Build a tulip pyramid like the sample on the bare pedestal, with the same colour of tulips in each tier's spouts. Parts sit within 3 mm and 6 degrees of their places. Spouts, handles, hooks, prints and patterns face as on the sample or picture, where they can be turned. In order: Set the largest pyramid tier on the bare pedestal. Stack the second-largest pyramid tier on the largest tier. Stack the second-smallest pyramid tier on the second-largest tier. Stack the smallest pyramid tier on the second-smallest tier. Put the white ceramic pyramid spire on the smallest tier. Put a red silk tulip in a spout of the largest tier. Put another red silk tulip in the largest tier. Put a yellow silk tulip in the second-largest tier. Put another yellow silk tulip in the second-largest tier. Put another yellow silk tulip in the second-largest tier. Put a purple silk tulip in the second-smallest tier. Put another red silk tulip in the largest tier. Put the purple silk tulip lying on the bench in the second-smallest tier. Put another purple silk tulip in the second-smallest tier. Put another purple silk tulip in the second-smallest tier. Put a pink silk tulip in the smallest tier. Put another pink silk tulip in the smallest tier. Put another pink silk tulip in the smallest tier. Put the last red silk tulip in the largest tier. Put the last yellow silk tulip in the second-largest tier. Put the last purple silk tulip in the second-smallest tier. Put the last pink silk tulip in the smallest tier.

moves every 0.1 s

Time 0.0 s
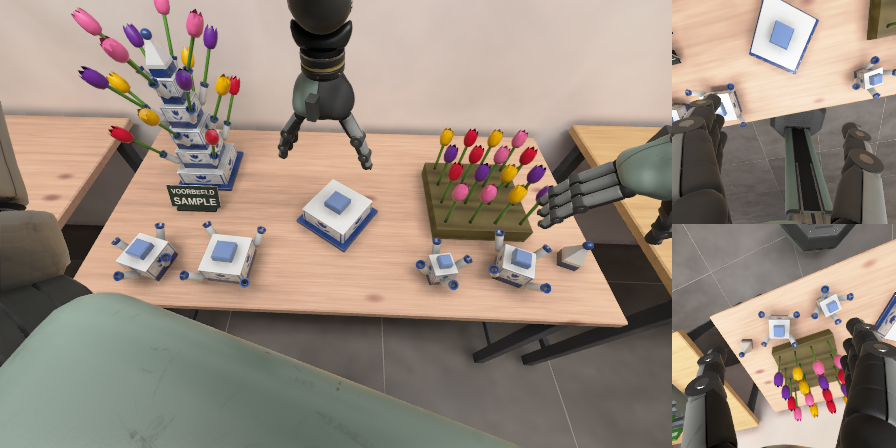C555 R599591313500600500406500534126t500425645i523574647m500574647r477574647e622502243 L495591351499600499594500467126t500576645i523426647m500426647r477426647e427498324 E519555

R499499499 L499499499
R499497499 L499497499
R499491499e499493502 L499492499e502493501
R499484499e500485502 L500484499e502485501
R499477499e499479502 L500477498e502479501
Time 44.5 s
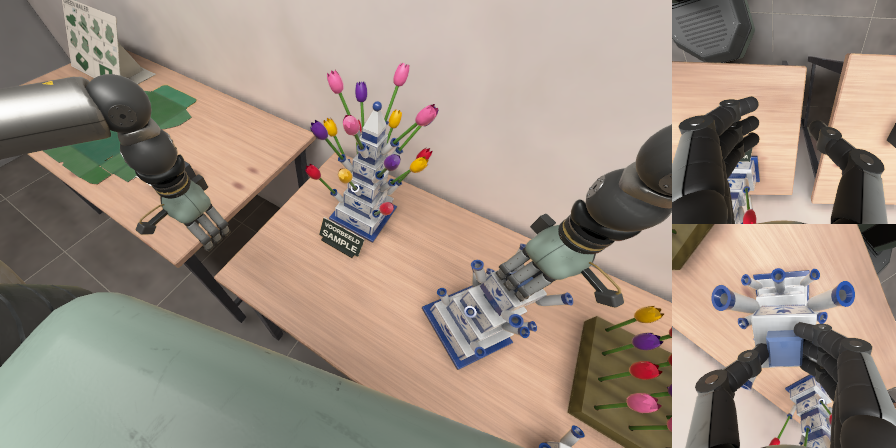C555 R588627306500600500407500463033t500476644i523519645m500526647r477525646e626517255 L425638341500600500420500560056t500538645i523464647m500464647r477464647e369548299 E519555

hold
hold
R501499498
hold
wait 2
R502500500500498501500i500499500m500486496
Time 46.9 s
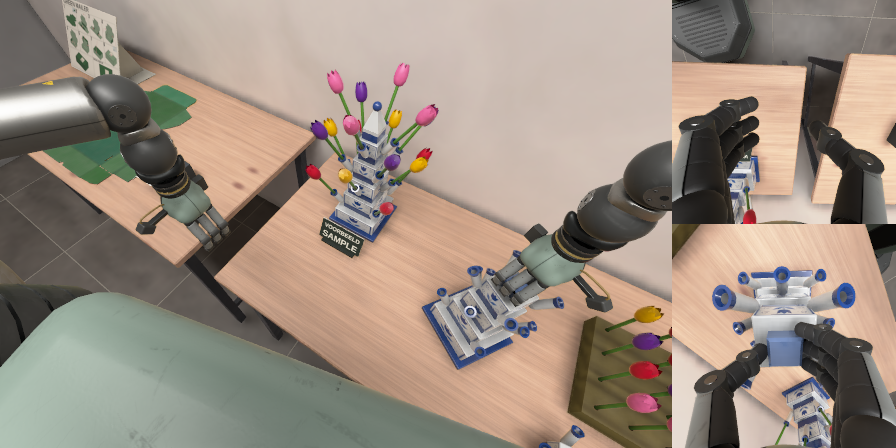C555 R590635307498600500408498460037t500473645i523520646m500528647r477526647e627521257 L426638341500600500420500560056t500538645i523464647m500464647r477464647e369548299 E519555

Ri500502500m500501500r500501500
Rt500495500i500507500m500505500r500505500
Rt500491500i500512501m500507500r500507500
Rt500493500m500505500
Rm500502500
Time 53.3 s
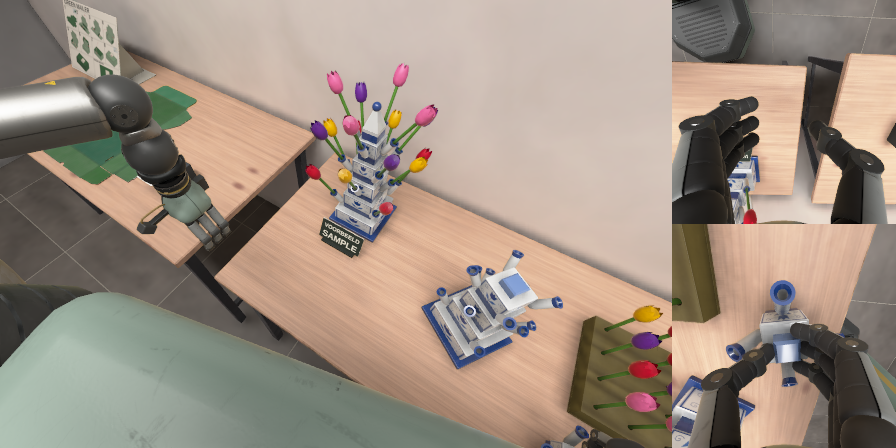C555 R619683233500600500459500409024t500482644i523516645m500524647r477516645e620579166 L426639341500600500420500560056t500538645i523464647m500464647r477464647e369548300 E519555

R500470522500507500500
R500473532500509500500e529481534
R500479538500511501500e534474545
R500482533500510501500e526477541
R498481526500508500500e519479532
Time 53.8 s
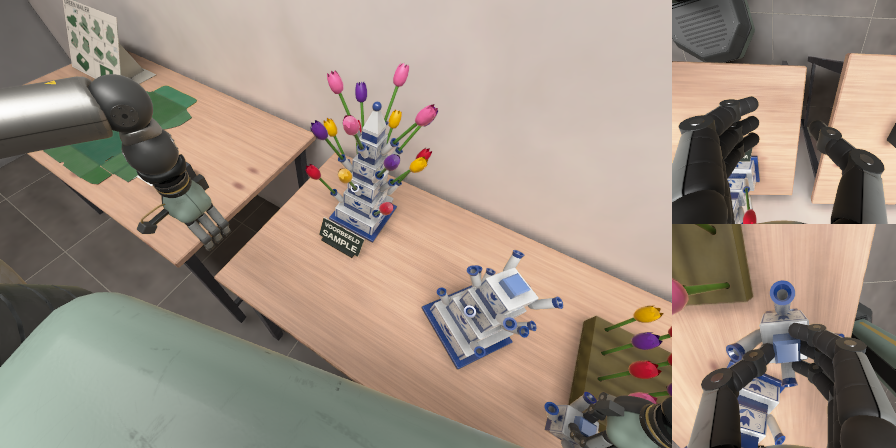C555 R619669250500600500444500417024t500482644i523514645m500523647r477515645e633569183 L426639341500600500420500560056t500538645i523464647m500464647r477464647e369548300 E519555

R496481519500507500500e511490523
R497481517500506500500e504507515
R497482515500505500500
R496482513500504500500e501511510
R495482511500503500500e504499511
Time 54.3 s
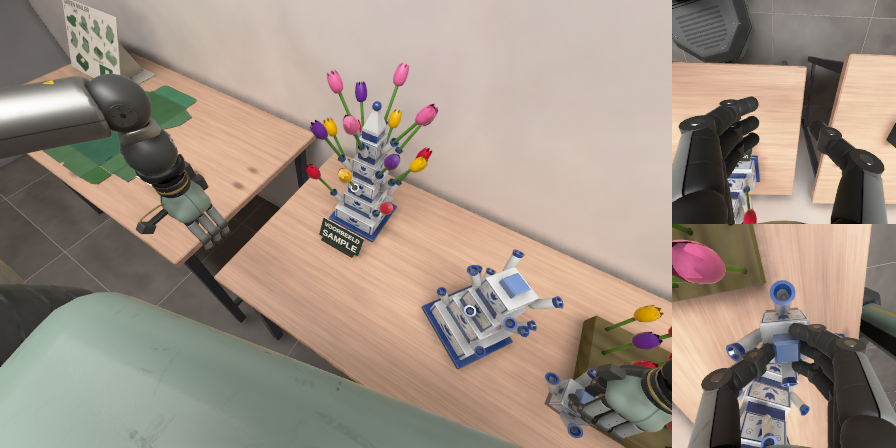C555 R618659260500600500435500424024t500482644i523514645m500523647r477515645e637570193 L426638341500600500420500560056t500538645i523464647m500464647r477464647e369548300 E519555

R495482509500502500500e506489513
R496482509500503500500e506487514
R496484508e505488514
R496486506500502500500e505487510
R496487504e504488508
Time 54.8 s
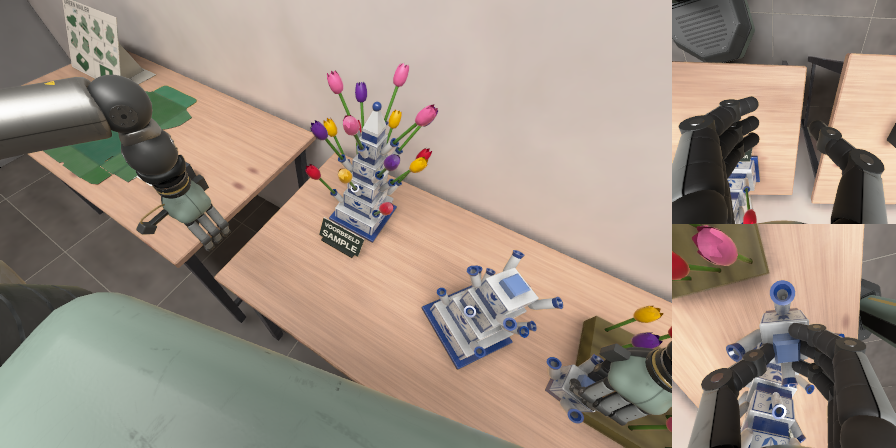C555 R616652264500600499432500426024t500482644i523514645m500523647r477515645e640564199 L426639341500600500420500560056t500538645i523464647m500464647r477464647e369548300 E519555

R497487504500501500500e503490508
R497487505500501500500e503491508
R496487505500502500500e503491508
R496488504e503489509
R497487504500501500500e503488507
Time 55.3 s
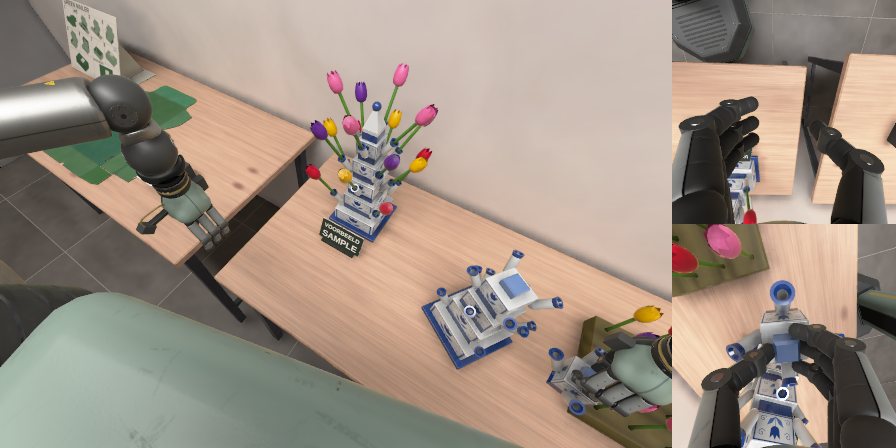C555 R614645267500600499430500428024t500482644i523514645m500523647r477515645e641558203 L425639341500600500420500560056t500538645i523464647m500464647r477464647e369548300 E519555

R496487505501501500500e502490509
R496486504500501500500t500508498i500499500m500484495r500499500e502488508 Le501499500
R495486504500501500500e502487509 Le501499500
R496486505500502500500e501487509 Le501499500
R495486505e501488509 Le501499500
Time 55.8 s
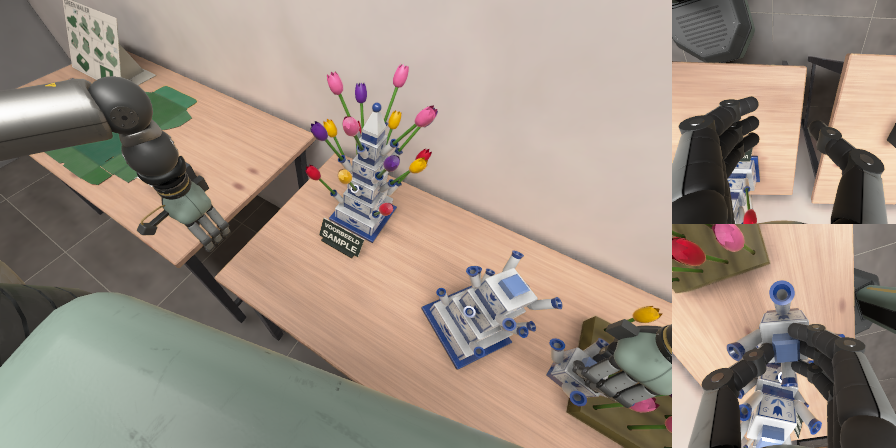C555 R612639270501600500429500430024t500481644i523513645m500523647r477514645e642552207 L425639341500600500420500560056t500538645i523464647m500464647r477464647e369548300 E519555

R496486504500501500500t500510497i500499500m500484495r500499500e501488508 Le501499500
R496486504e500488508 Le501500500
R494482506500502499500e501485511
R490472511500504499500e499475519
R488464516500504500500e498468521
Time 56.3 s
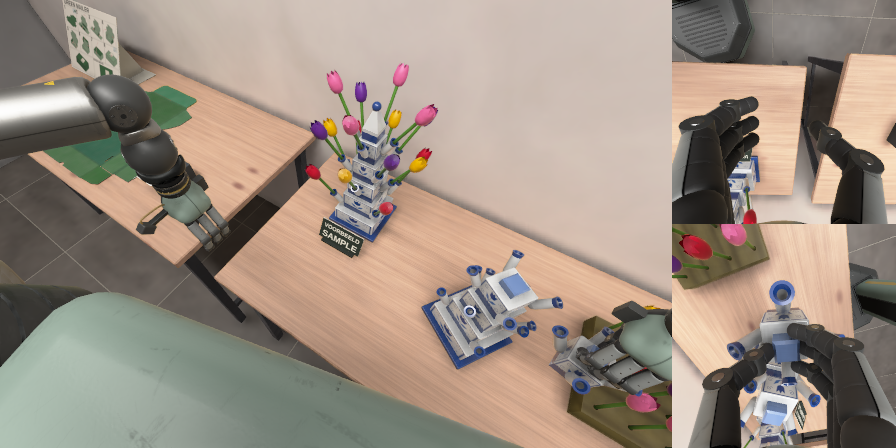C555 R609630273501600499426500432024t500481645i523512645m500523647r477514645e642542213 L425638341500600500420500560056t500538645i523464647m500464647r477464647e369548300 E519555

R486459520500506500500e495465525
R483458523500507500500e491459528
R481458526500508500500e487454530
R481460528500509500500e483454528
R481463530500510501500e480459528
